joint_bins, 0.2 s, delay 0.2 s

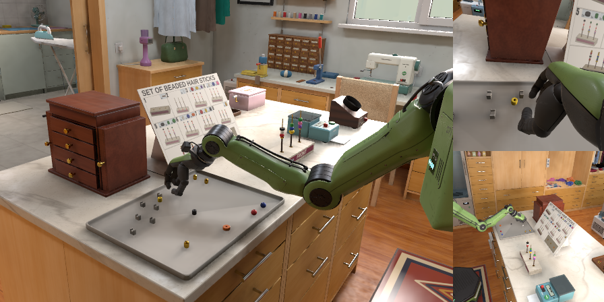R joints 36 14 76 -71 50, 694 -290 30, 27 26 -93, 69 -73 0, 11, tips 18 29 106, 17 65 108, 7 44 74, -10 41 66. Torso joints 711. Base. Camera 342 668 551, 19 -91 -36, -98 -22 4

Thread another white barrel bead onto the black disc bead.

128 127 128 128 128 28 128 128 128 128 128 128 128 128 128 128 128 128 128 128 128 123
